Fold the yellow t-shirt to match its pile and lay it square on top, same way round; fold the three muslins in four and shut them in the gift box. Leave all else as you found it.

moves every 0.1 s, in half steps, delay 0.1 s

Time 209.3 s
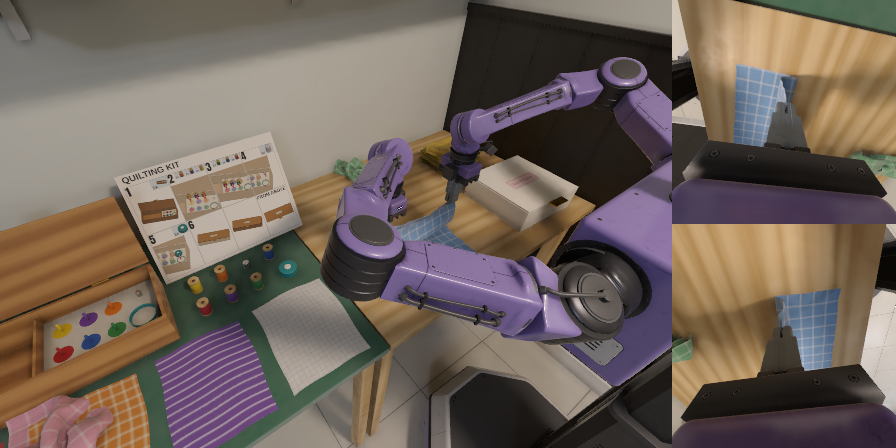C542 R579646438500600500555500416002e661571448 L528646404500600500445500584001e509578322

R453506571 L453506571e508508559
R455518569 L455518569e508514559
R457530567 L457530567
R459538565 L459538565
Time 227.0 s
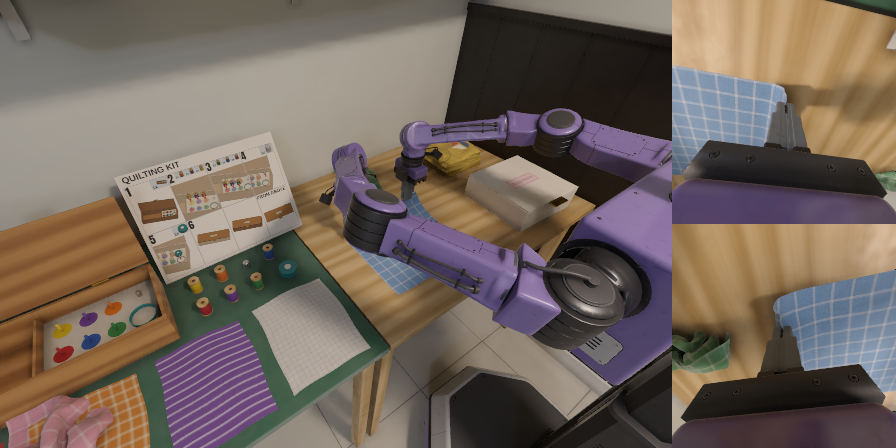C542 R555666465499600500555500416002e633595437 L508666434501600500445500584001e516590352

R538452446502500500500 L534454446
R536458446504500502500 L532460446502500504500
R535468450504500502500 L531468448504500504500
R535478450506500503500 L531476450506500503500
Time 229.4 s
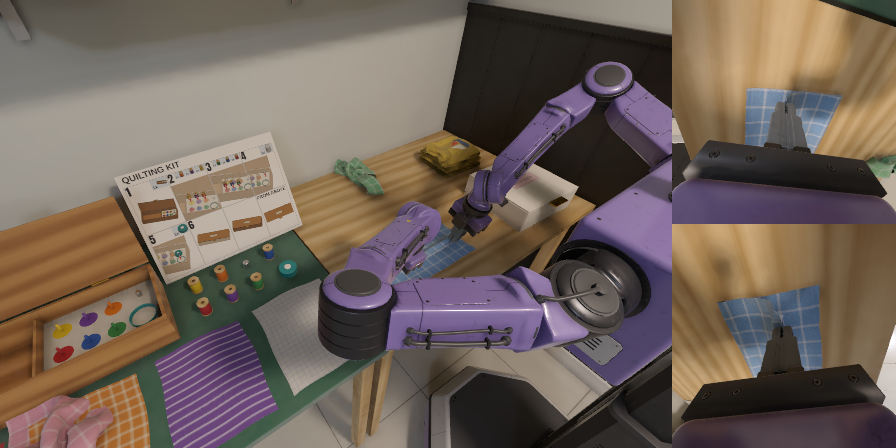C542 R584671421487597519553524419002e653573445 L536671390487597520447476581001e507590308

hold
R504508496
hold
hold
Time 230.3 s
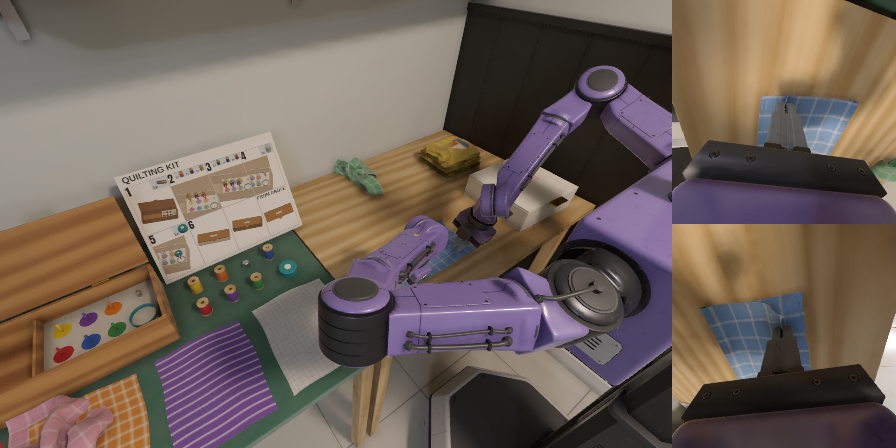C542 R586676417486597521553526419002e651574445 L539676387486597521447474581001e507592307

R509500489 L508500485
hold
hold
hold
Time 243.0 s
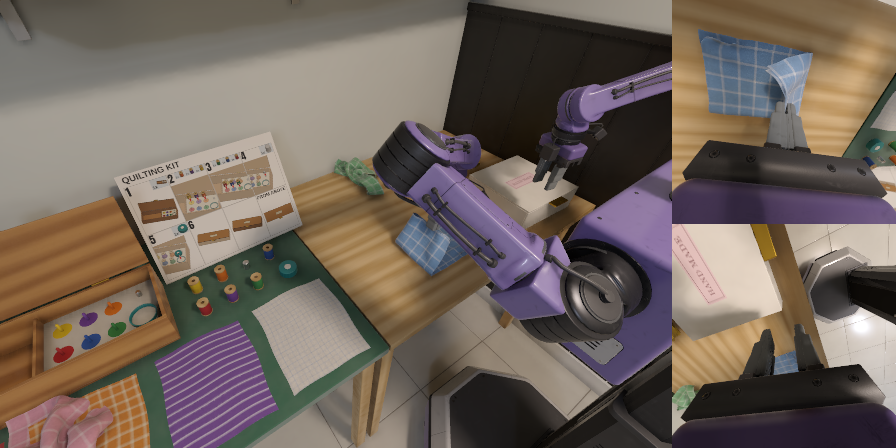C542 R639633435500600500537500407030e717549425 L565654417486598490418482446002e530565360

L552548533495500509500e557528564
L548552531495500509500e557536562
L543556528495500511500
L541560526495500511500
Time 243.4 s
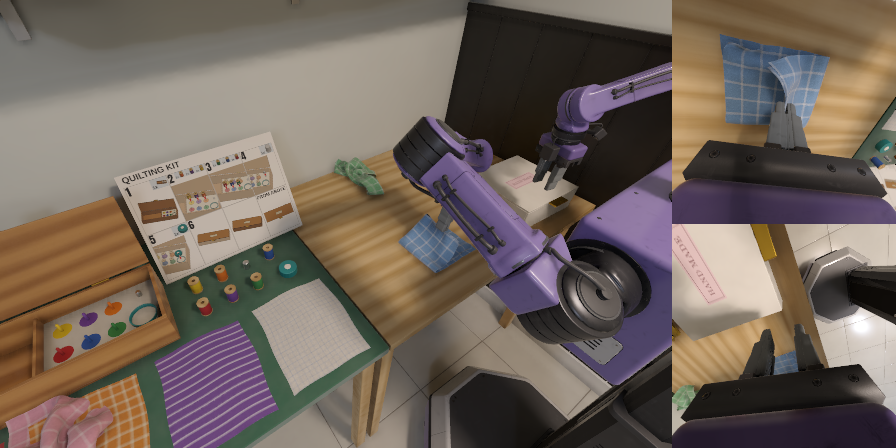C542 R639633435500600500537500407030e717549425 L574661422481597487419477447002e539569370

L539564526495502509500
L537564524497502508500
L526548517
hold
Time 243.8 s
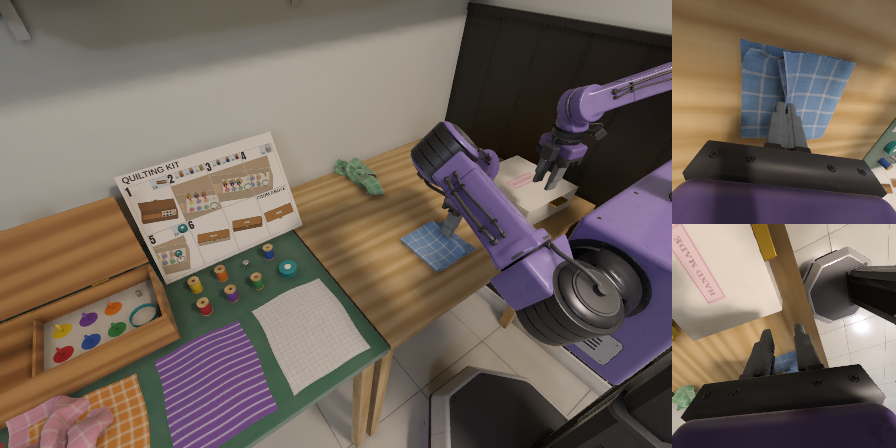C542 R639633435500600500537500407030e717549425 L580671427476596483420470448002e549576379

L506510503500500500500
hold
L500500498
hold
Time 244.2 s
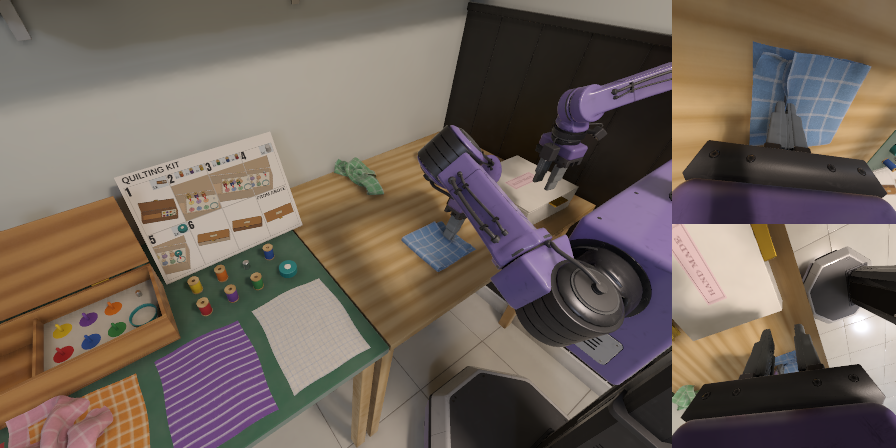C542 R639633435500600500537500407030e717549425 L582675428475595483420470448002e551578381

L504498502e500506502
L513496507e507508505
L520496514
L528496517
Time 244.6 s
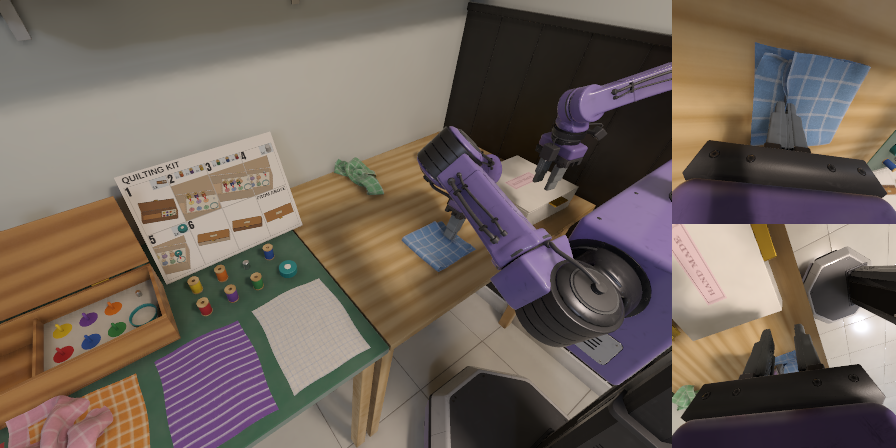C542 R639633435500600500537500407030e717549425 L583674428475595483420470448002e551579381

L530500519
L528502519
L524504516
L515506510
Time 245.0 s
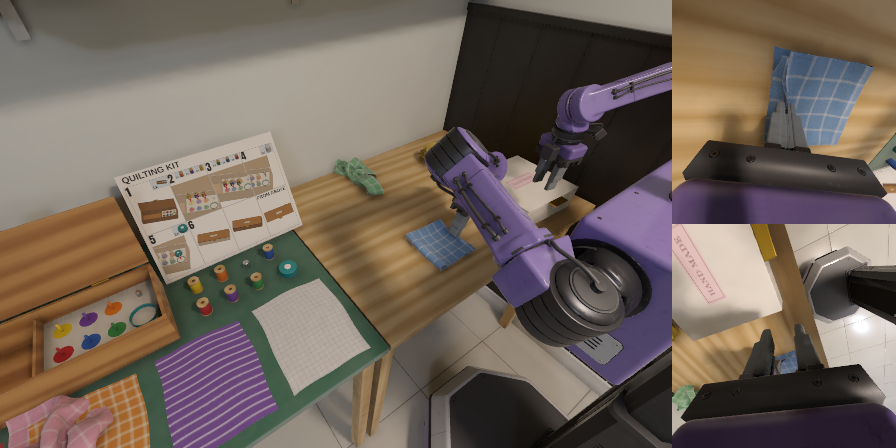C542 R639633435500600500537500407030e717549425 L587674431475595483420469448002e555580383

hold
hold
hold
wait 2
L502498502502500498532
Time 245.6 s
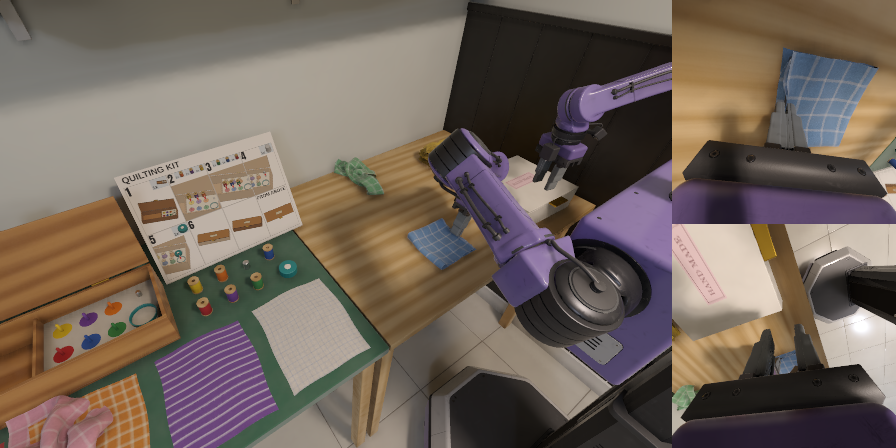C542 R639633435500600500537500407030e717549425 L589675432475595483420470448002e557581384

L502496502503500494500
L504494502505500493500
L504490502505500493500
L506480503505500493500e481492490
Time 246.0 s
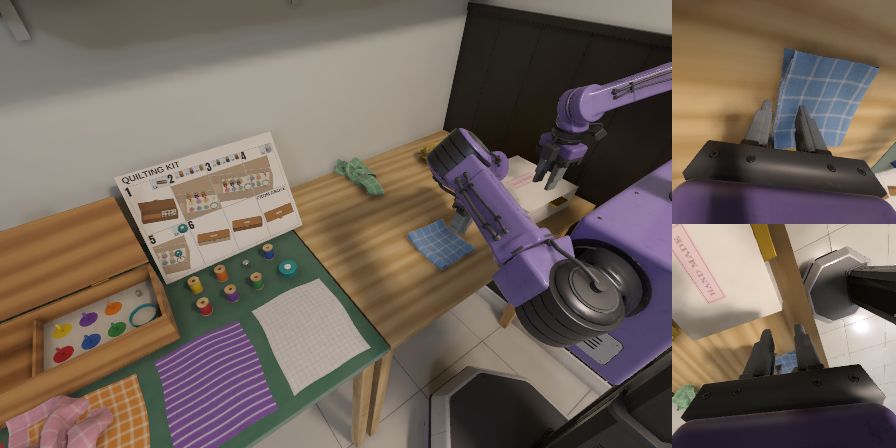C542 R639633435500600500537500407030e717549425 L589674433477596485419472448034e556581383

L504466504507500491500
L502446502509500487500
L496430496510500483500
L483418488512500479500e432452451
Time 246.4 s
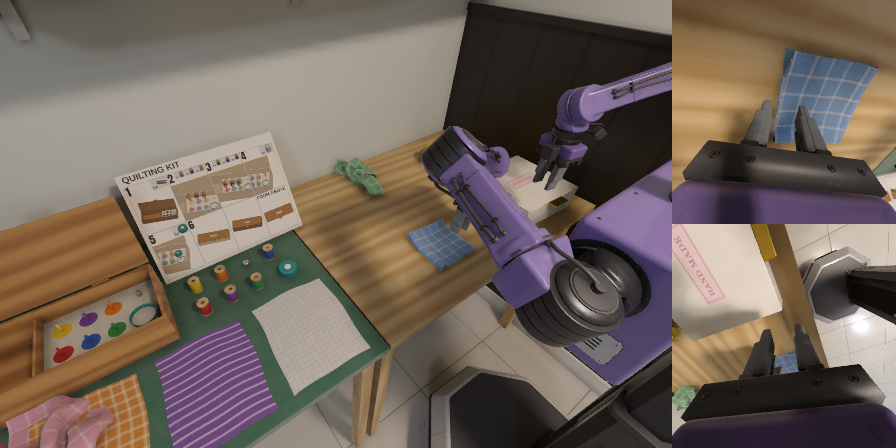C542 R639633435500600500537500407030e717549425 L590670433481597488418478447034e553578381

L468412479514500478500e417452436
L448412467512500481500e407454421
L433416457510500483500e404458410
L422428448508500485500e407468401
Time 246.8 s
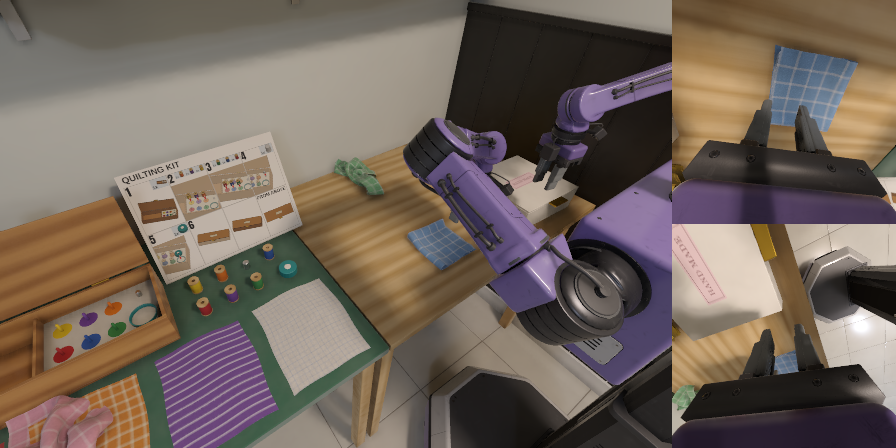C542 R639633435499600500537500407030e717549425 L586657431492600495417491446034e541571373

L418442444507500487500e413478401
L437464456
L463480474
L487494489500500498500
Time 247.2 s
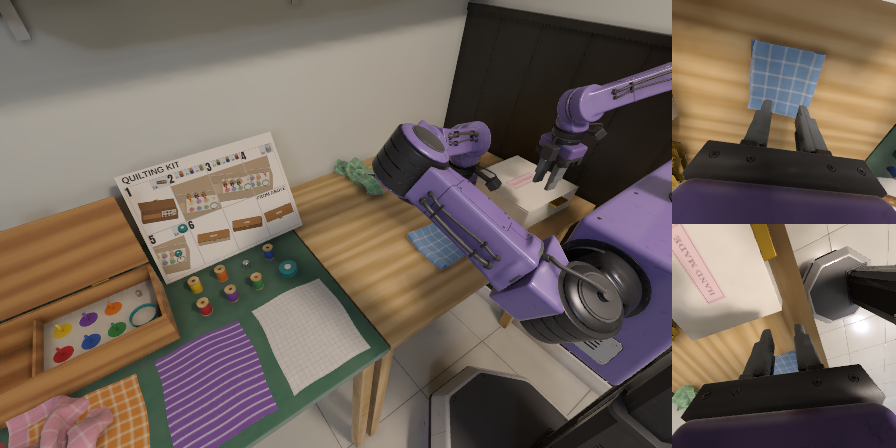C542 R639633435500600500537500407030e717549425 L573646422500600501416500445034e526566356

hold
hold
hold
R500496500 L498496500
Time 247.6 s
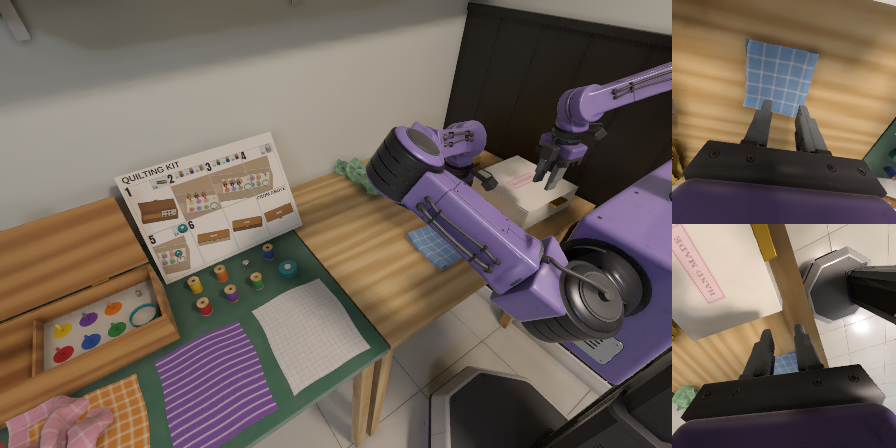C542 R639633436500600500537500407030e717549425 L572646421500600500416501446034e526566356

R500486500e500486498 L500486500e502486502
R500470500e500470498 L500470500e500470502
R500450500e500452498 L500452500e502452500
R500434500e502442496 L500436498e502440498
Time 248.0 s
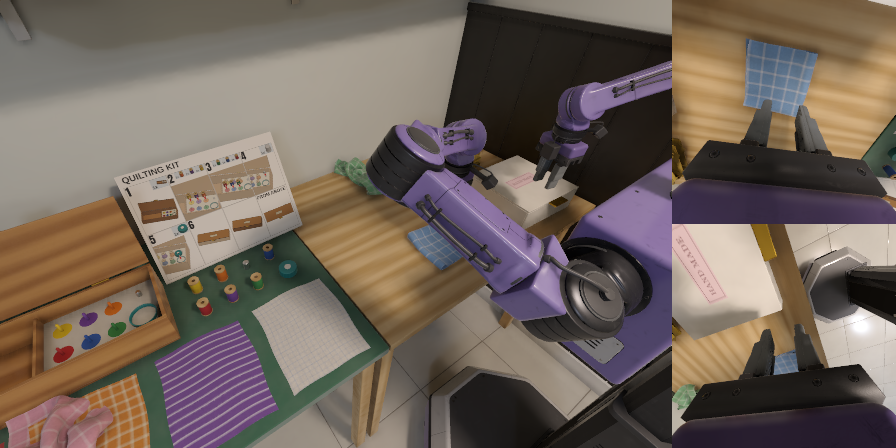C542 R639631436500600500537500407030e717547425 L572644422501600500416501445034e526564356

R500432500e502440496 L500432498e502438498
R500436500e502440498 L500434500e502440500
R500440500e500442498 L500438500e500442500
R500442500e500442500 L500442502e500442500
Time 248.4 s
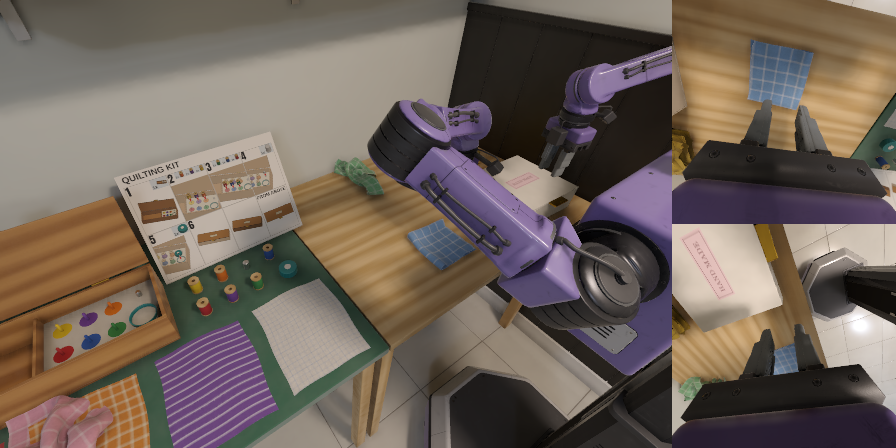C542 R639621435500600500537500407030e718538424 L572634421500600500416501445034e526555355

R500442500e500442500 L500444500e500442502
R500442498e500442500 L500442500e500442502
R500444498e500442500 L500442500e500442500
R500448500e500444502 L500446500e500446502
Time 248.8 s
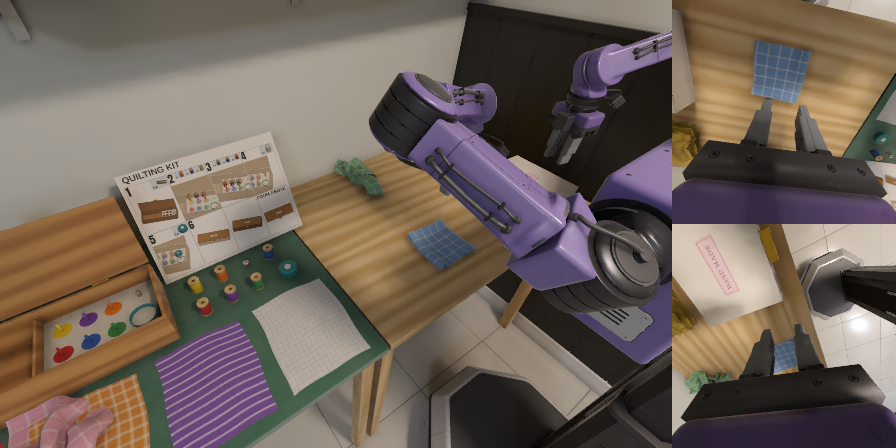C542 R639612436500600500537500407030e718529424 L572625421500600500416501445034e526546355

R500458500e497446506 L500458500e498450504
R500474500 L500474500
hold
R500496500
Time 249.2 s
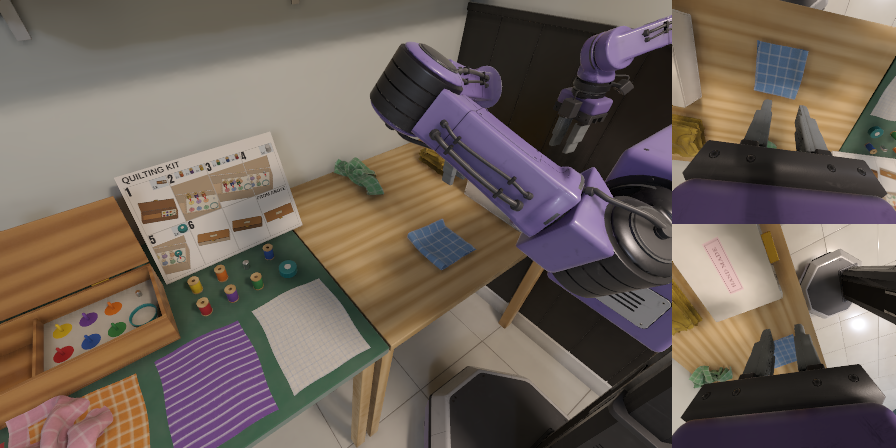C542 R639605435500600500537500407030e717520425 L572617421500600500416500445034e526537356

hold
hold
B500500499
B500500493
B500500482
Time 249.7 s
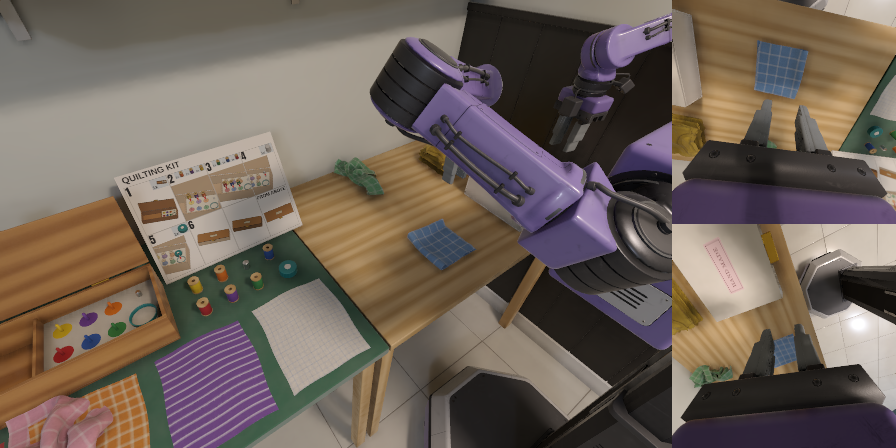C542 R639604435500600500537500407030e717520425 L572617421500600500416500446034e526537356

B500500470
B499500460
R504500502 B499500452
R504500500 L504500500 B499500443
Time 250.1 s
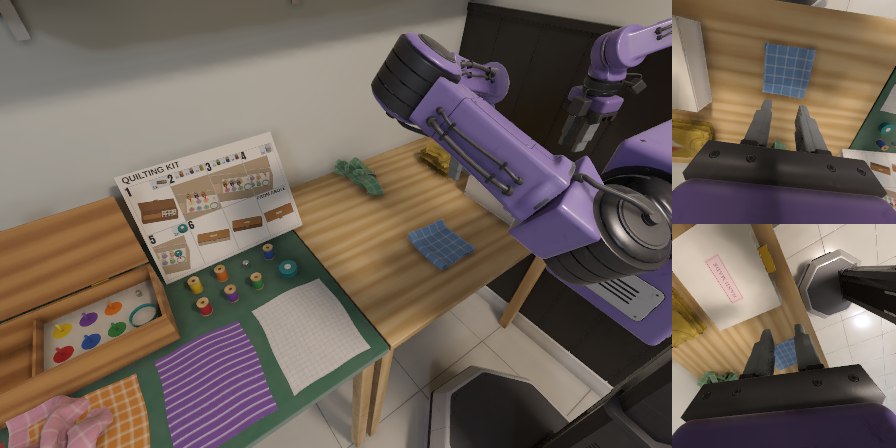C542 R648604435500600500528500404030e727520416 L580617427501600500412501453034e529537367

B499500435
B499500428
B499500423
L502498500 B499500419
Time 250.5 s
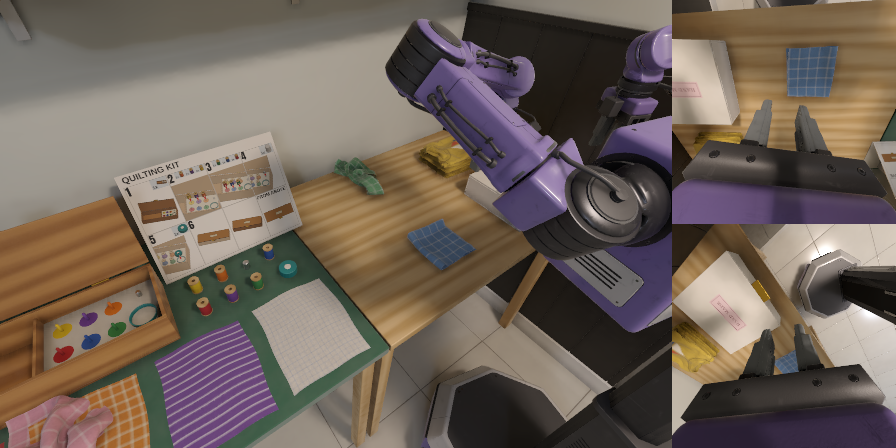C542 R664604432500600500513500401030e737520403 L596618435501600500405501468034e535537382

B499500415
R502498498 L502498500 B499500413
B499500412
B499500413
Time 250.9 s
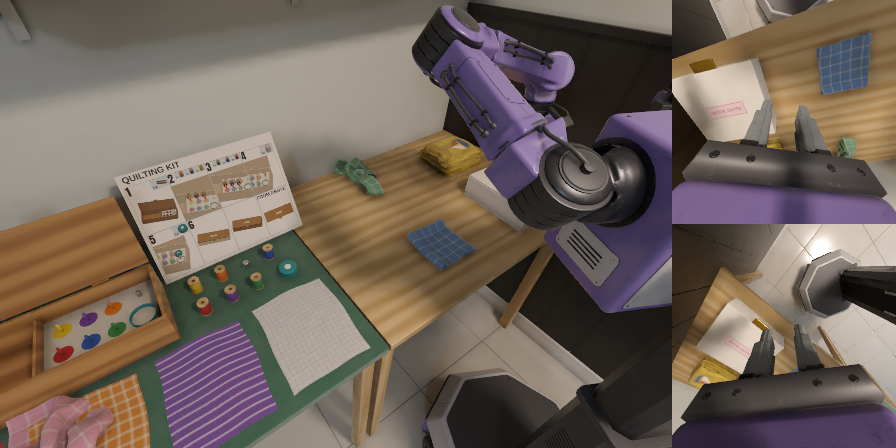C542 R686604423499600500489500401030e751520378 L621617442501600500400500490034e549537405

B499500415
B499500418
B499500423
B499500429
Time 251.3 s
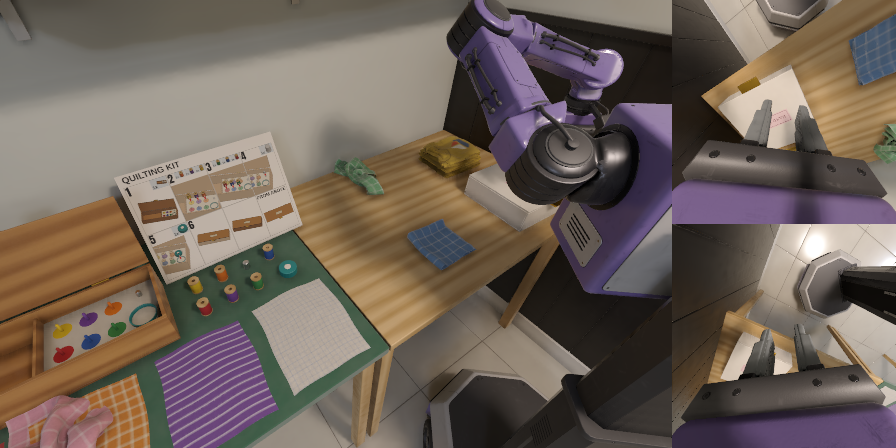C542 R706604409499600500466500406030e758520349 L647617443500600500401500514034e569537424

R498500500 L498500500 B499500436
B500500443
B500500452
R498500502 B500500461
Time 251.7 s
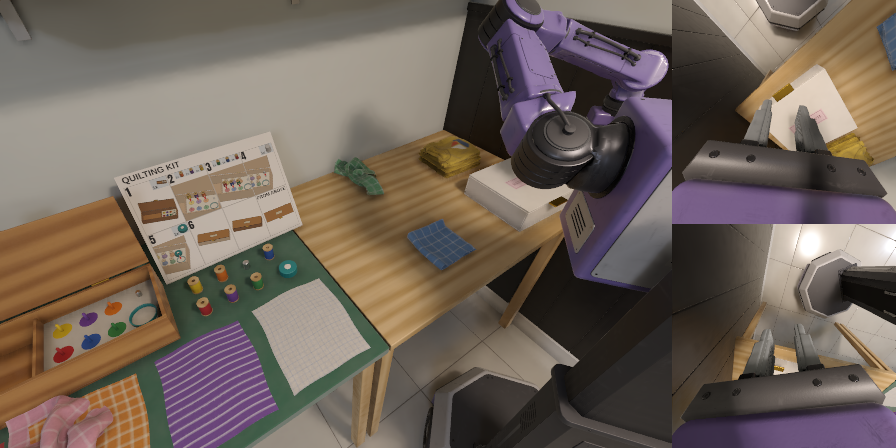C542 R720604394499600500448500415030e759520323 L669617439500600500406500534034e590537437

L496500502 B499500471
B500500482
B499500492
R498498502 B491500499
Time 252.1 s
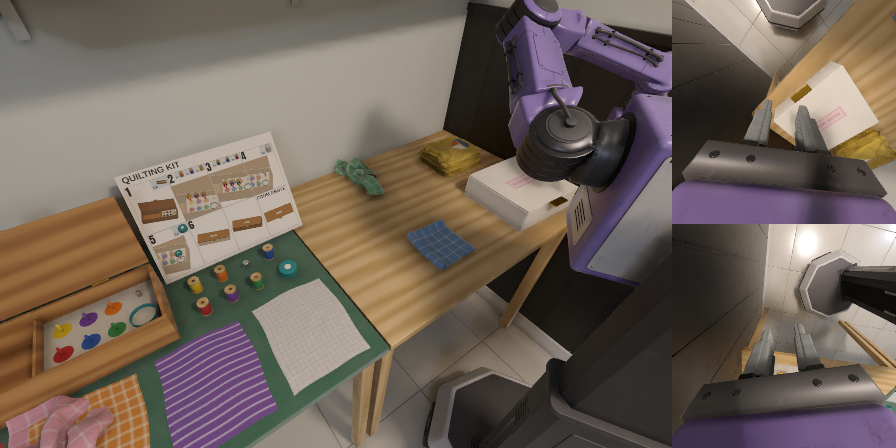C542 R724604388499600500442500419030e758520317 L676617437500600500409500541034e596537440

B476500500
B459500501
B448500501
B445500501
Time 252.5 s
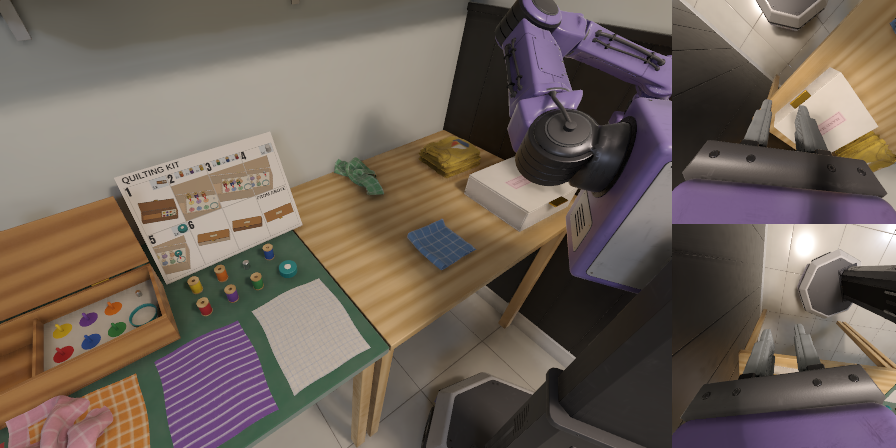C542 R722605382499600499441499419030e754520309 L674618431500600499409501541034e593537432

B450500501
L500502504 B462500501
B480500501
B494500503
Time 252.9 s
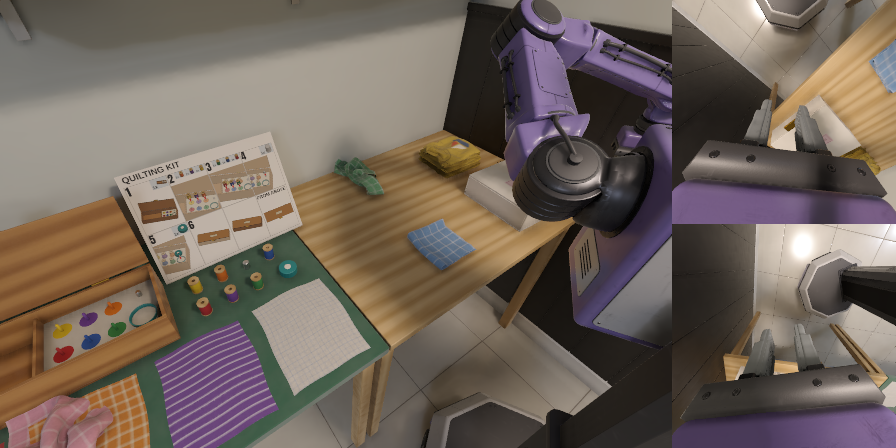C542 R712604361500600501442501419030e746520291 L664617410501600500409500541034e584537414

R503504510 B501500510
B501500521
B500500532
B499500542
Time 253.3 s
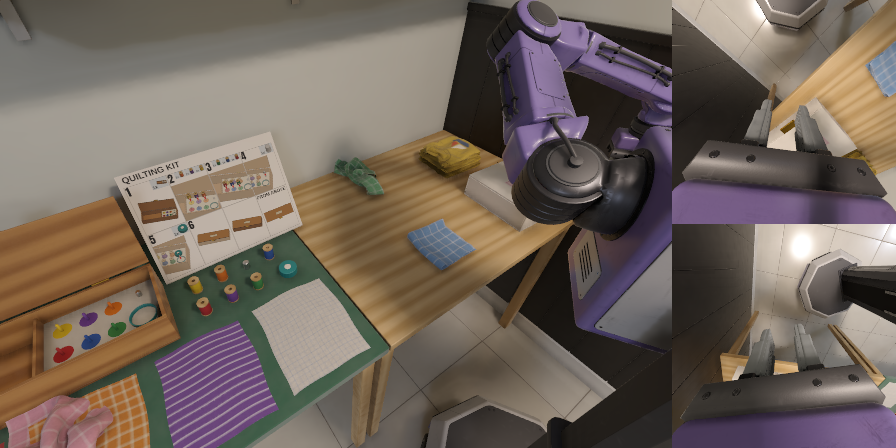C542 R711605364499600500444500417030e746520293 L662618411500600500408500538034e581537412

R496498498 L494498499 B499500551
R498500502 B499500560
B499500567
B499500573
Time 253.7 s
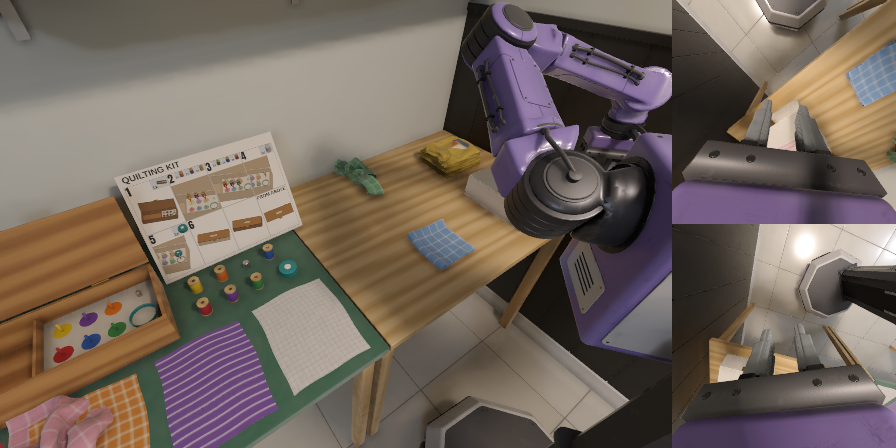C542 R702604374500600500456500410030e746520309 L646617414500600500403500525034e566537404

L498498498500498500500 B499500579
B499500583
B499500586
R498500500 B499500587
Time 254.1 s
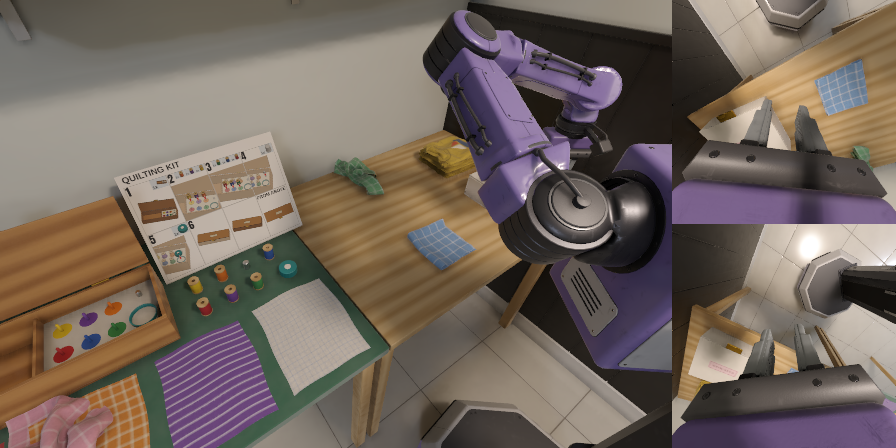C542 R683604389500600500479500402030e741520341 L619617415500600500400500500034e542537383

B498500588
B498500587
L498500498 B499500584
B499500580
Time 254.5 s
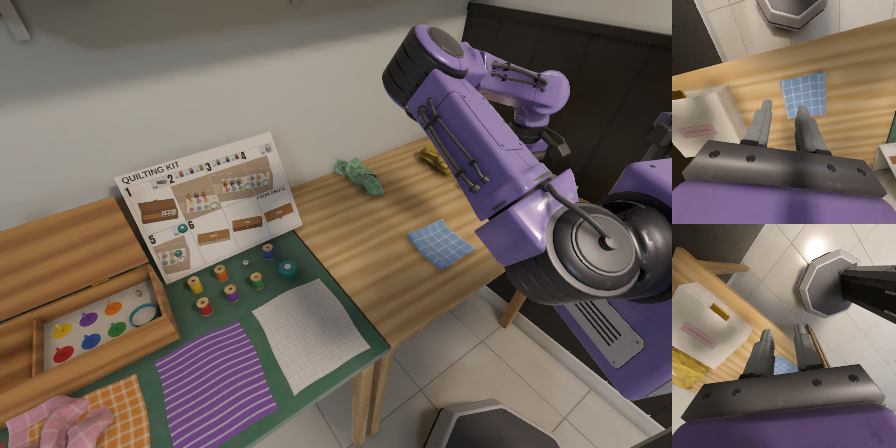C542 R663604399500600500500500400030e732520360 L596617410500600500402500479034e529537365

L500500500 B499500575
B499500568
B499500561
R502500500 B499500552
